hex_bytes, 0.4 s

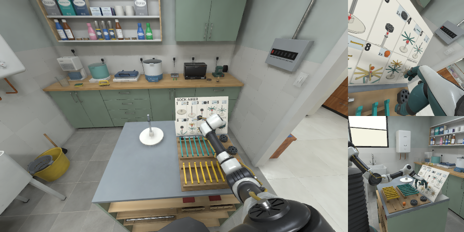R 305 588 614, 17 98 10, 53 -17 83, 73, tips 15 3 124, 24 91 125, 6 91 125, -10 40 66, -21 39 60. Base. Camera 692, 0 60 80, 100 0 0

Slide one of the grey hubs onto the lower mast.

58D9229369D0877C4A3CB800800800800800800800800800800800800800800800800800800
